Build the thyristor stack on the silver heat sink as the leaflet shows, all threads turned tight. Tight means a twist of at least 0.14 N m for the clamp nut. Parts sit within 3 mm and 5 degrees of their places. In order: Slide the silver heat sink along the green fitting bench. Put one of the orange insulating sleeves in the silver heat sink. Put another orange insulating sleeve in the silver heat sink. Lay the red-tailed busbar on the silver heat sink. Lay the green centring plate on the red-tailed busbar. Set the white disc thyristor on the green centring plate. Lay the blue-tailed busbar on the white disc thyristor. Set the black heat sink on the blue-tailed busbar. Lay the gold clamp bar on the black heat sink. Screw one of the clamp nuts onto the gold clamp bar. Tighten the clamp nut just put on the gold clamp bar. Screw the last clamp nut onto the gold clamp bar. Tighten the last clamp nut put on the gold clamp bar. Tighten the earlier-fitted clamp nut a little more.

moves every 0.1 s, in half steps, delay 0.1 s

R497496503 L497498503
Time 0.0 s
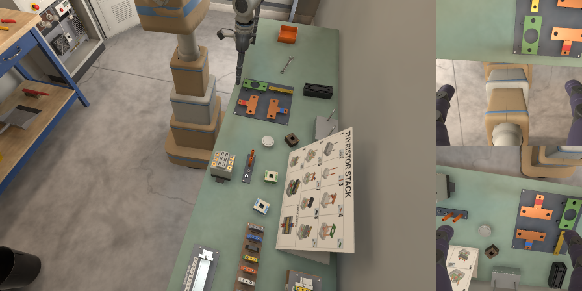C559 R522646421500600500518500598126t500426646i500574647e480549397 L545648501500600500482500402126t500575646i500426647e537566553

R497502503e503500506 L497504503
R497518503e505504514 L498518504e497520497
R498534504e506514519 L497534506e499536499
R498542504e505524517 L497542506e500546497
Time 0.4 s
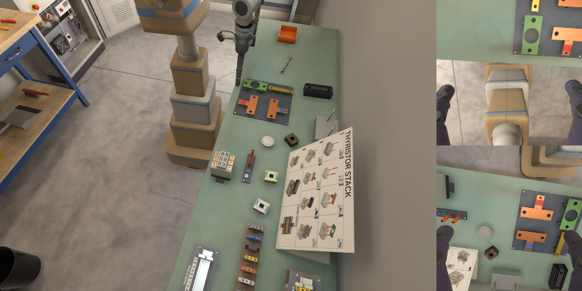C559 R522650421500600500518500598126t500426646i500574647e480550400 L545653501500600500482500402126t500575646i500426647e537570553

R498542504e505530514 L497544503e499548496
R497534503e501528513 L499534501e497540497
R497518503e500516511 L497518503e497524497
Le497508497
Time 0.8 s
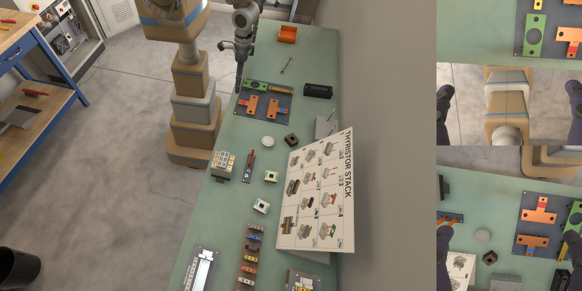C559 R522658421500600500518500598126t500426646i500574647e480555402 L545660501500600500482500402126t500575646i500426647e537578553

hold
hold
hold
hold
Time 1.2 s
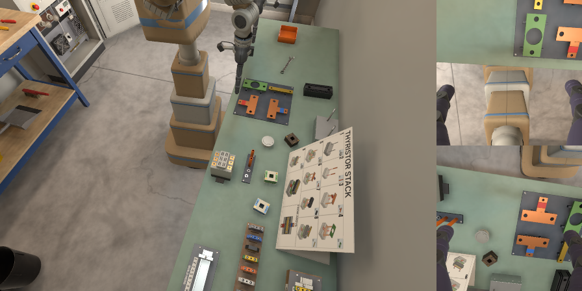C559 R522658421500600500518500598126t500426646i500574647e480555403 L545660501500600500482500402126t500575646i500426647e537577553

B501498498
B503493494
B507486488
B510478482
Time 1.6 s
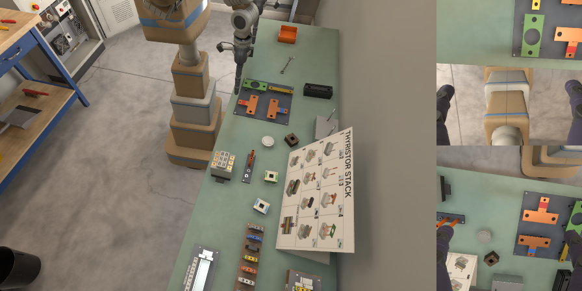C559 R521657418500600500520500598126t500426646i500574647e479555399 L545660497500600500480500402126t500575646i500426647e538577549

B513471476
B516464470
R496498498 B518458464
B520453460
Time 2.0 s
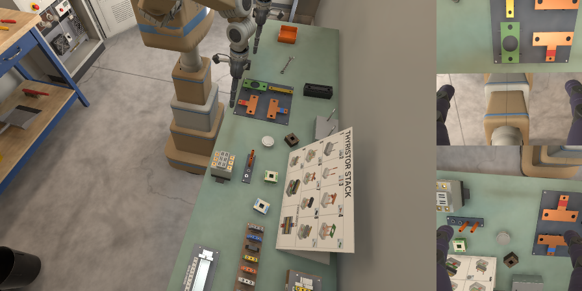C559 R517658401500600500527500596126t500426646i500574647e474555388 L547660479500600500474500404126t500575646i500426647e542578534

B523447456
B524443453
B526438449
B527435446
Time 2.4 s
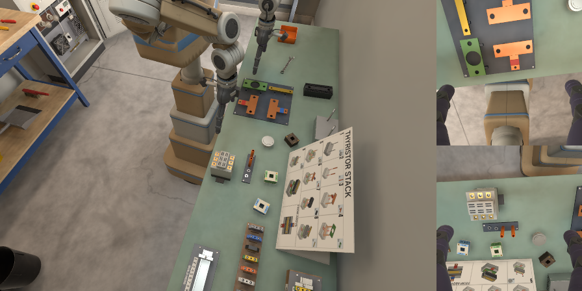C559 R505658371500600500539500592126t500426646i500574647e462555365 L545660444500600500461500408126t500575646i500426647e547577501

B528433444
B528432443
B529430442
B529430442
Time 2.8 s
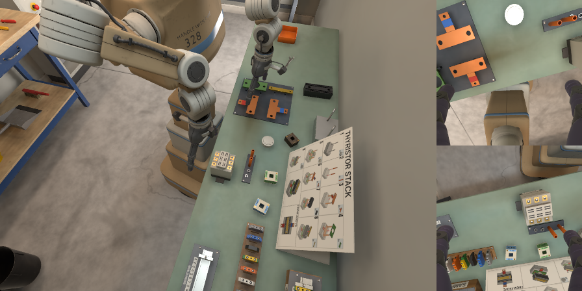C559 R482658332500600500555500584126t500426646i500574647e436555331 L535660396500600500445500416126t500575646i500426647e547577447

B528431443
L500498506 B527433444
B527435445
B526438448
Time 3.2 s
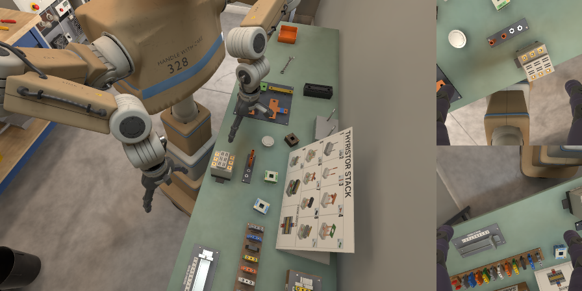C559 R456658301500600500568500573126t500426646i500574647e411555307 L518660356500600500432500427126t500575646i500426647e539577404

B525441451
B522446456
B521451459
B518457464
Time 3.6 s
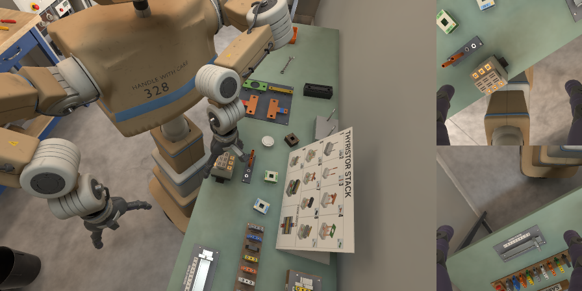C559 R431658279500600500577500564126t500426646i500574647e387555292 L500660325500600500423500436126t500575646i500426647e528577371

B516463469
B514469474
B511476479
B508483485
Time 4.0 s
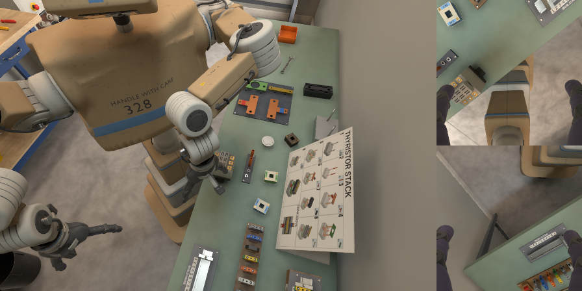C559 R416658268500600500582500557126t500426646i500574647e373555284 L488660308500600500418500443126t500575646i500426647e519577352

B505490492
hold
hold
hold
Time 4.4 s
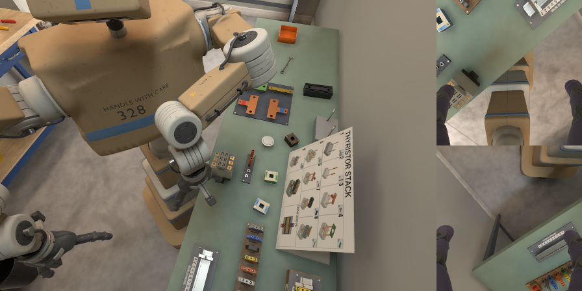C559 R413658266500600500583500556126t500426646i500574647e370555282 L486660305500600500417500444126t500575646i500426647e518577348

hold
hold
hold
hold
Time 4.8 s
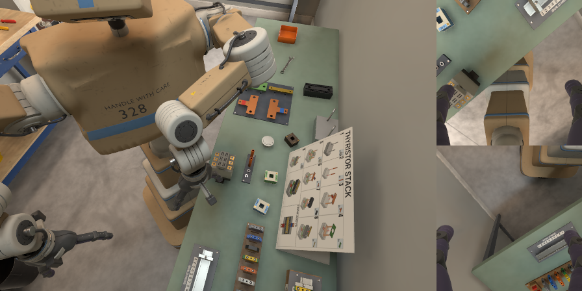C559 R413658265500600500583500556126t500426646i500574647e370555282 L486660305500600500417500444126t500575646i500426647e517577348

hold
L508498512500494500500t500497500i500504500
L513500517500488500500t500495502i500508503e515498505
L524504529501476501500t500480505i500530506e532494511
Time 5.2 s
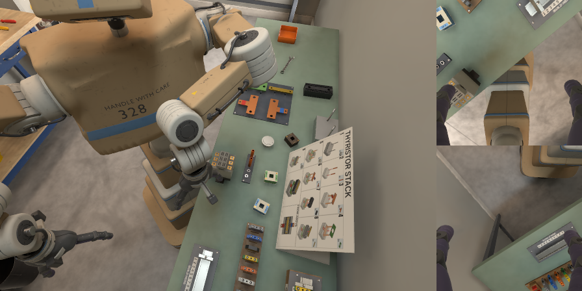C559 R413658266500600500583500556126t500426646i500574647e370555282 L487660307500600500420500440126t500572647i500430647e519577349

L535508541503466503500t500494502i500510503e549490517
L550512554504454504500t500483503i500526503e563486526
L561514566504444504500t500505498i500494498e579494536
L571516576504434507500t500510496i500483495e594508546
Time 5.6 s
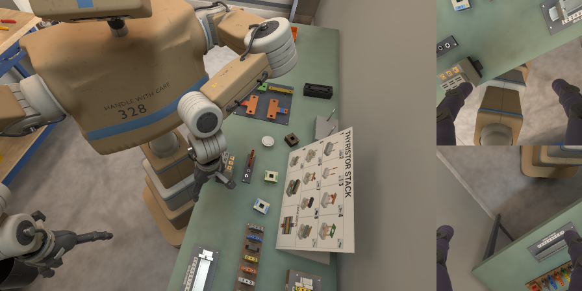C559 R413658266500600500583500556126t500426646i500574647e370555282 L495663315498600501438500422090t500557650i500451652e528575352

L576518582504426507500
L582520585504424507500
L583520584504424507500
L582518582501424507500
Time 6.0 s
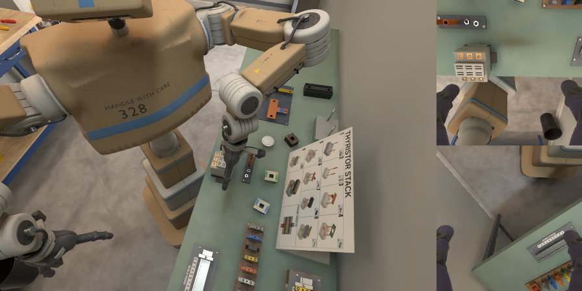C559 R413658266500600500583500556126t500426646i500574647e370555282 L513667333491600500492499400123t500570646i500431647e555580369

L582518580501424507500
L582520580500424508500
L583520578498426507500
L583520578497426506500e543528629
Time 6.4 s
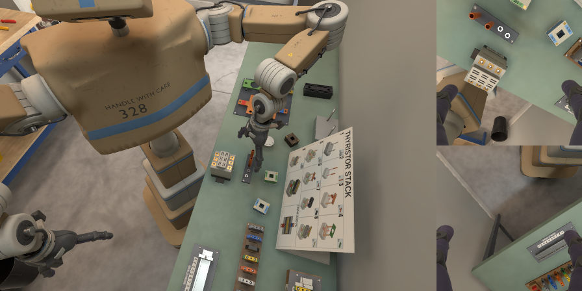C559 R413658266500600500583500556126t500426646i500574647e370555282 L530672349487599493545499411124t500571646i500430647e571587394

L585518577497424506500e529528634
L585518577497424506500e516532638
L586520575496424504500e502534637
L586520573494424503500
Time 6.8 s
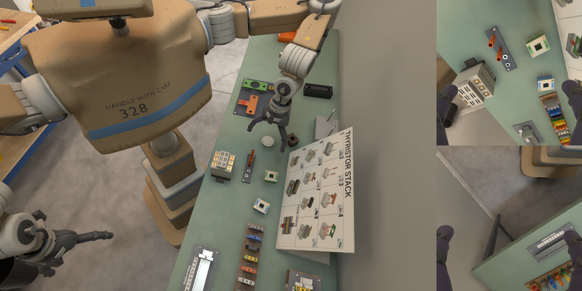C559 R413658266500600500583500556126t500426646i500574647e370555282 L548676364489598483585500447124t500571646i500430647e575594423

L586520573493424501500
L584518570493426501500
L585518568494426500500
L588518568494424500500
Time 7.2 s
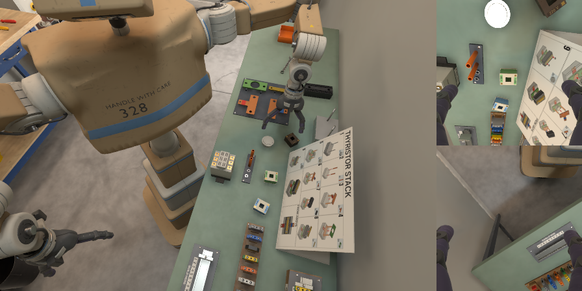C559 R413657266500600500583500556126t500426646i500574647e370555282 L567681378499597474600501499124t500571646i500430647e568601448

L588520568494424497500
L587518564493426495500
L587518561495426494500
L590518561495424494500
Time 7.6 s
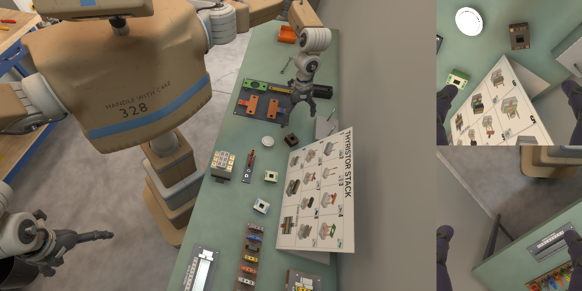C559 R413657266500600500583500556126t500426646i500574647e370555282 L586685392515595474586501551124t500571646i500430647e561604460

L588518560495424494500e488510511
L584520556496430493500e497510503
L577524548497436491500
L565528538499446493500
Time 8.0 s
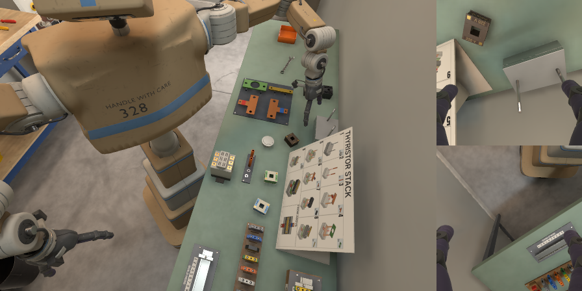C559 R413657266500600500583500556126t500426646i500574647e370555282 L604691404530594482550501587124t500571646i500430647e560605461

L553528530497458494500
L535526520499472496500
L521522514500482497500
L511516506500490497500
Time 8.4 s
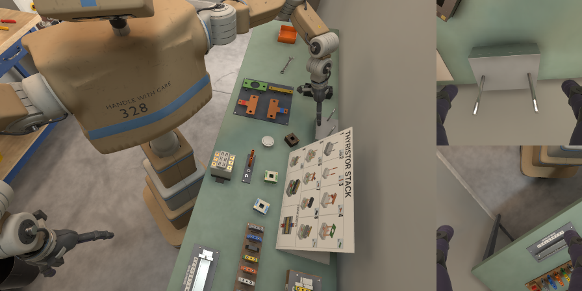C559 R413658266500600500583500556126t500426646i500574647e370555282 L614697409535593489528501596124t500571646i500430647e563605457

L501512501
hold
hold
hold
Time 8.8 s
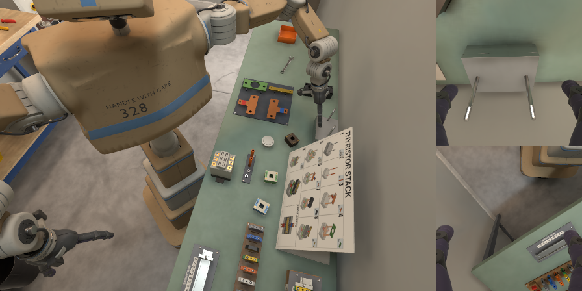C559 R413657266500600500583500556126t500426646i500574647e370555282 L614699409536593490527500596124t500571646i500430647e563605456

hold
hold
L496494501
L494494500
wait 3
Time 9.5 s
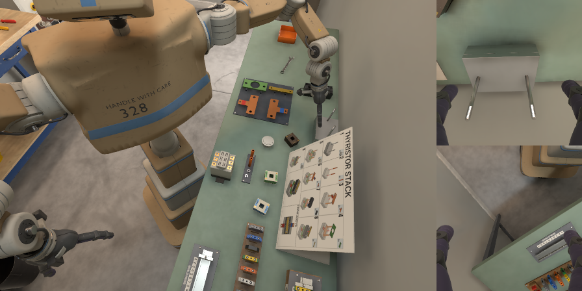C559 R413658266500600500583500556126t500426646i500574647e370555282 L614698409536593490527500596124t500571646i500430647e563605457

L501500499
L506504495
L512514489
L518520484
L523528481500502500500
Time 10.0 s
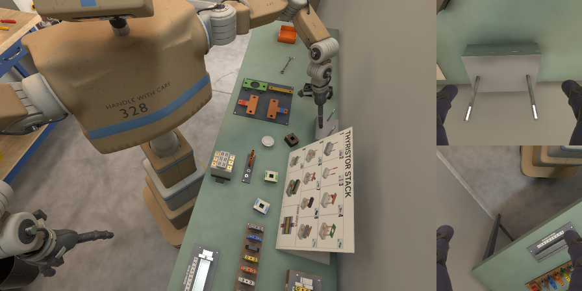C559 R413657266500600500583500556126t500426646i500574647e370555282 L616701408536593490527500596124t500571646i500430647e566605452

L526530481
L525530483501502499500
L523528487
L523526490e513518461
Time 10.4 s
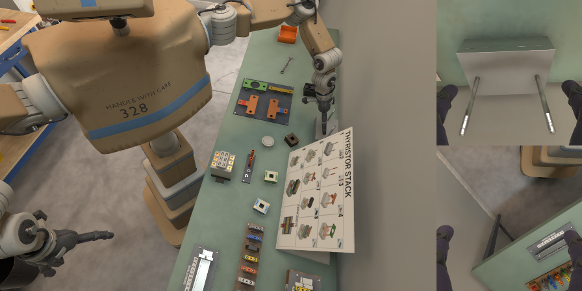C559 R413658266500600500583500556126t500426646i500574647e370555282 L622708404536593490528500596124t500571646i500430647e570606442

L520522492
L514518495
L512512495
L507506499
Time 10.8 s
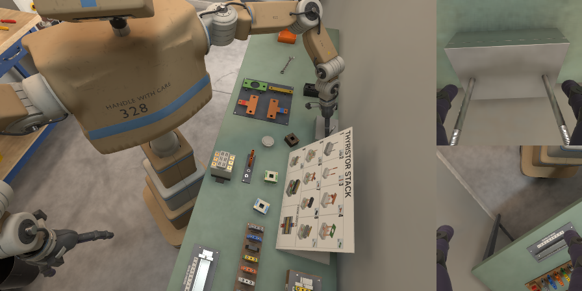C559 R413657266500600500583500556126t500426646i500574647e370555282 L626713402536593490528500596124t500571646i500430647e572609438

L503502500
hold
hold
hold
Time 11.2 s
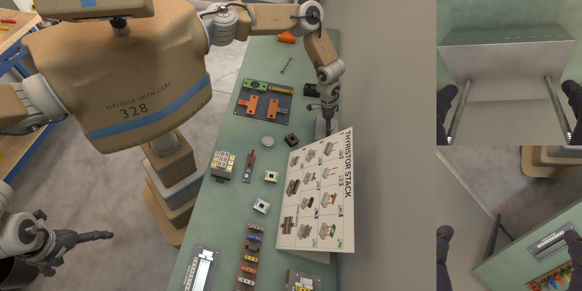C559 R413658266500600500583500556126t500426646i500574647e370555282 L627714402536593490528499596123t500570646i500430647e572610436

Lt500494500i500505500
hold
Lt500495500
Lt500498500i500504500
Lt500498500i500504500
Lt500498500i500504500
Lt500497500i500504500
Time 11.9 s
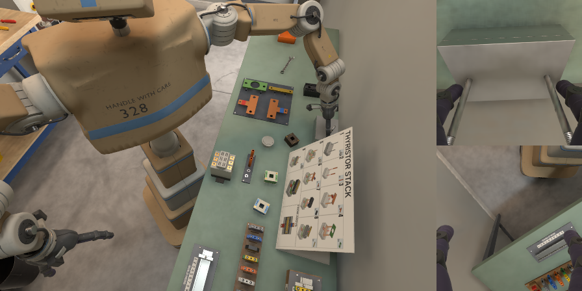C559 R413658266500600500583500556126t500426646i500574647e370555282 L627714402536593490528500596109t500563646i500438647e572610436

Lt500497500i500499500
Lt500497500
Lt500501500i500501500
Lt500496501i500511501
Lt500489502i500521502
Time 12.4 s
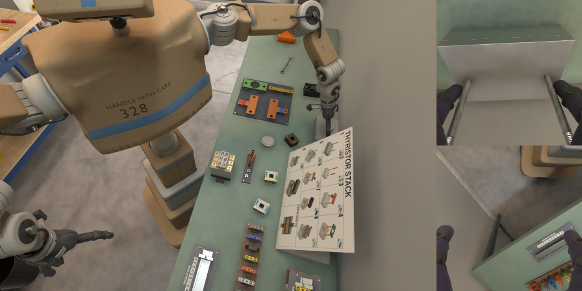C559 R413657266500600500583500556126t500426646i500574647e370555282 L627714402536593490528500596106t500561646i500438647e572610436

Lt500484501i500528501
Li500526501
Lt500483501i500527501
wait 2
L496496504
L494496505
